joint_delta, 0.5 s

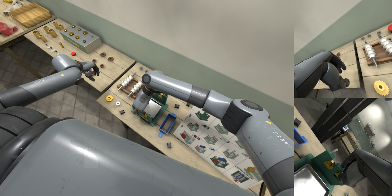R joints 60 8 -78 75 101 -71 -110, 366 175 910, 2 31 -95, -99 14 2, 11, tips 17 32 123, 25 61 125, 6 59 124, -14 43 57. L joints -29 71 0 113 40 -38 38, 442 500 969, 0 1 -100, -99 -17 0, 27, tips 17 -25 124, 26 -69 125, 6 -68 124, -13 -41 66. Torso joints 810. Base. Head 22 60. Camera 112 25 1548, 46 18 -87, 37 -93 0

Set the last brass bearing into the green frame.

R491490496479495503486489t502512496i499492497m500496498r500500499 L500500500500500500500501t500500500i500500500m500500500r500500500 B500500500
